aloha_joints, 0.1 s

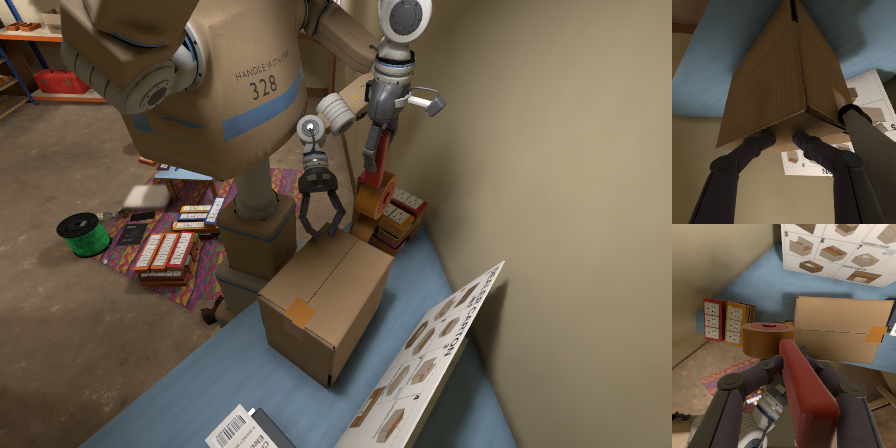R joints 140 7 -126 108 -42 37 -63, 347 -93 435, 1 8 -100, -23 -97 -8, 15, tips 0 -6 145, 0 26 146. L joints 68 -2 -114 112 -20 -60 13, 257 -127 232, 38 -64 -66, 86 51 0, 18, tips 0 18 146, 0 -16 146. Torso joints 722. Base. Camera 403 -594 741, -18 69 -70, 95 31 7
[1.191, -0.037, -1.994, 1.951, -0.354, -1.041, 0.233, 0.14, 0.000, 0.018, 0.146, 0.000, -0.016, 0.146, 2.451, 0.116, -2.192, 1.889, -0.732, 0.652, -1.092, 0.12, 0.000, -0.006, 0.145, 0.000, 0.026, 0.146, 0.722, 0.000, 0.000, 0.000]

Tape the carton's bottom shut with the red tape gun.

[1.186, -0.038, -1.999, 1.940, -0.355, -1.032, 0.233, 0.15, 0.000, 0.017, 0.146, 0.000, -0.018, 0.147, 2.485, 0.218, -2.174, 1.943, -0.710, 0.638, -1.107, 0.00, 0.000, 0.021, 0.128, 0.000, -0.010, 0.130, 0.722, 0.000, 0.000, 0.000]
